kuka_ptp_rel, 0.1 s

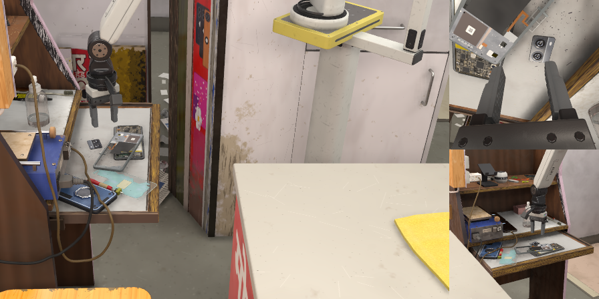R joints 40 70 79 0 31 64, 499 -325 74, 0 1 -100, 97 -25 -1, 40. Camera 1336 716 798, -67 -53 -52, -65 76 5

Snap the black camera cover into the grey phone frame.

PTP_REL {A1 0.28, A2 3.17, A3 -4.35, A4 0.11, A5 1.32, A6 4.44}
